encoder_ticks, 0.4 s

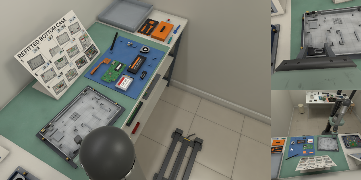R joints 25 27 1 142 160 37 5, 490 -146 40, 73 -9 -68, -13 -99 -1, 57. Torso joints 519. Base. Camera 136 -14 891, 26 -51 -82, -88 -47 1
2332,2359,2062,3660,3864,2467,2104,57,519,0,0,2048

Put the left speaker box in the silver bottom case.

2328,2372,2059,3659,3870,2479,2099,47,519,0,0,2048
